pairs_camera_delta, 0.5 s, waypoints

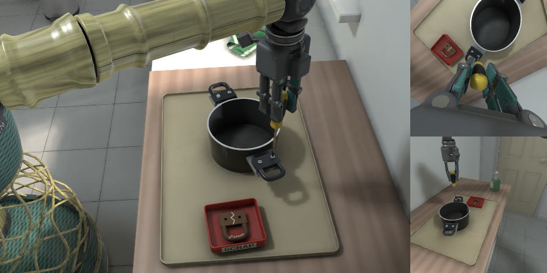R 138 -62 862, 5 69 73, 75 -50 42, 27. Camera 836, -5 -68 -73

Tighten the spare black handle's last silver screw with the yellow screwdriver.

position x=-3 y=-1 z=+0 rotation rx=-3.1 ry=-42.3 rz=-45.4 grip=-9
